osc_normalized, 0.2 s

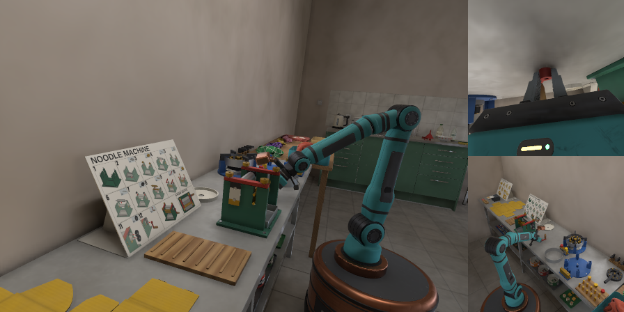R 581 227 17, 63 21 -74, -32 95 0, 22. Base. Camera 374 1462 455, 28 -94 -21, -95 -31 8

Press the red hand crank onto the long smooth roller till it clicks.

[0.000, 0.003, 0.055, 0.060, 0.036, -0.057, 1.00, 0.000, 0.000, 0.000]
